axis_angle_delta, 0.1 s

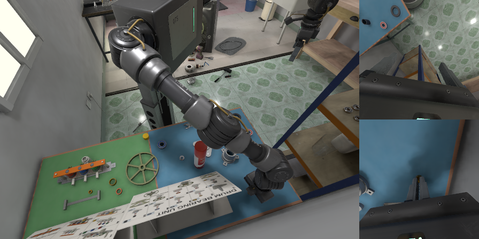R 631 -305 38, 0 0 -100, 82 -57 0, 5. L 564 288 383, 0 0 -100, 0 100 0, 110. Base. Camera 475 -589 852, -34 48 -81, 86 50 -6

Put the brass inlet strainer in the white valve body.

right position: -0.3 0.1 3.8; rotation: 0.00 0.02 -1.00 0.5; gripper: 0.0
left position: 0.0 0.0 0.0; rotation: 0.44 -0.90 0.02 0.1
base: 0.0 0.0 0.0
